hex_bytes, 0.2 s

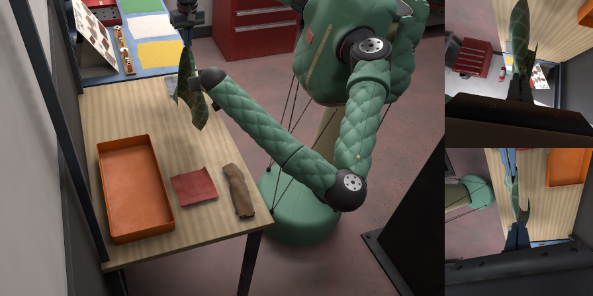R -86 738 1233, 0 100 0, -90 0 -44, 2. L -41 843 1128, -24 63 74, -96 -2 -29, 3. Base. Camera 2011, 4 72 70, 100 -5 0

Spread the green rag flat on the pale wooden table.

800800800800800800FF9800800800800800800FFF800800800
